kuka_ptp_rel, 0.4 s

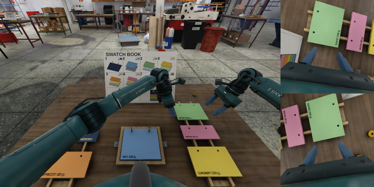R joints 61 57 -57 70 -84 90 -82, 510 -375 49, -1 40 -92, 100 1 -1, 66. L joints 67 -9 -62 56 -112 81 -34, 501 -164 56, -4 -41 -91, -100 2 3, 66. Torso joints 398. Base. Head 0 39. Camera 115 0 477, 77 0 -64, 0 -100 0

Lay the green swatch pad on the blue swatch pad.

R: PTP_REL {A1 -0.09, A2 -0.66, A3 -0.05, A4 -2.16, A5 -0.14, A6 -0.24, A7 -1.74}
L: PTP_REL {A1 -0.04, A2 -1.21, A3 0.00, A4 -2.73, A5 0.20, A6 -1.11, A7 -1.50}
